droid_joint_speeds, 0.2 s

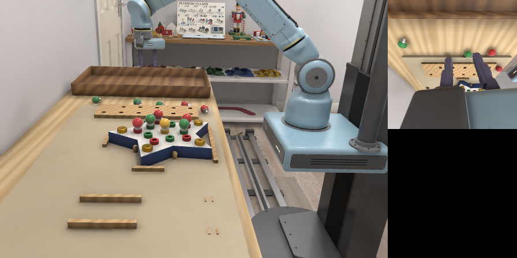R joints 12 40 -7 77 -14 76 35, 633 -153 904, -1 3 -100, -97 -23 0, 35. Torso joints 408. Base. Camera 493 1128 1181, -4 -92 -38, -100 3 3

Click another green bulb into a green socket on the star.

[0.34, 0.35, 0.39, -0.58, 0.24, 1.09, -0.60, 0.51, 0.000, 0.000, -0.002, 0.00]
